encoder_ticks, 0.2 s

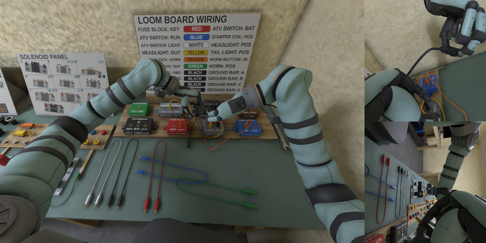R joints 52 19 -17 104 121 -109 -44, 437 15 219, 35 52 -78, -70 70 15, 0, tips 16 30 90, 16 47 91, 5 38 52. L joints 56 44 -34 96 117 -80 20, 486 68 178, -26 -34 -90, -54 83 -15, 12, tips 13 -22 104, 13 -56 106, 6 -37 62. Torso joints 279. Base. Head 14 43. Camera 120 21 545, 64 18 -74, 24 -97 -2
2636,2263,1858,3230,3428,804,1550,0,16,30,90,16,47,91,5,38,52,2680,2553,1666,3144,3381,1137,2270,12,13,-22,104,13,-56,106,6,-37,62,279,0,0,2048,2206,2538

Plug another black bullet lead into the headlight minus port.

2549,2232,1867,3237,3365,780,1411,0,17,47,79,19,30,80,5,38,52,2658,2532,1667,3158,3385,1180,2320,12,12,-22,104,13,-56,106,6,-37,62,279,0,0,2048,2206,2538
